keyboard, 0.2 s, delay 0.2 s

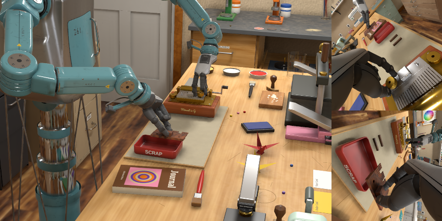R 17 648 1497, 54 82 -20, 27 6 96, 8, tips 16 30 124, 15 62 126, 7 45 63. L 138 663 1878, 0 100 -1, 25 1 97, 4, tips 0 -33 124, 31 -58 125, 7 -44 70. Base. Camera 755, 1 36 93, 100 -2 0

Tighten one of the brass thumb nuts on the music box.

R> x8 L> z14 thumb 11 3 0 index -11 -3 0
